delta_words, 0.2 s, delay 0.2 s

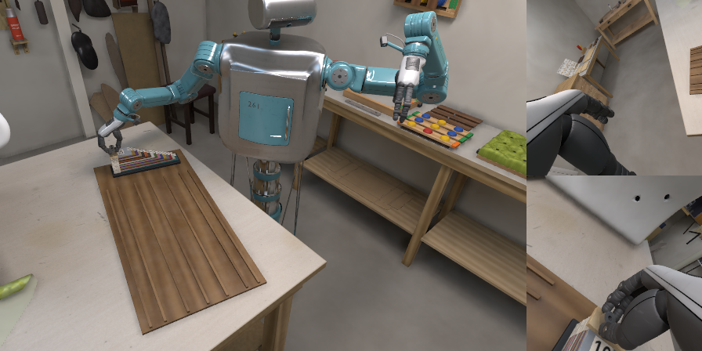R -556 809 1234, 1 100 0, -92 1 -40, 10, tips 14 33 124, 24 59 125, 6 58 125. L 396 426 931, 0 100 0, 23 0 97, 96, tips 15 12 123, 21 -106 124, 4 -106 125. Base. Camera 937, 3 59 81, 100 -5 0

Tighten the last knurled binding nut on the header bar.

R left 1 up 1 cw 36 close 10t501509497i499496499m500496498 L right 0
